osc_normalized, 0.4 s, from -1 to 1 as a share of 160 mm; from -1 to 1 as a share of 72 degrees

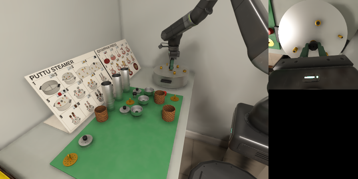R 591 -280 113, 0 0 -100, 46 -89 0, 30. Base. Camera 254 604 468, 53 -68 -50, -80 -59 -4

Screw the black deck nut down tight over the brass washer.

[0.003, 0.002, -0.001, -0.001, 0.001, -0.692, 1.00, 0.000, 0.000, 0.000]
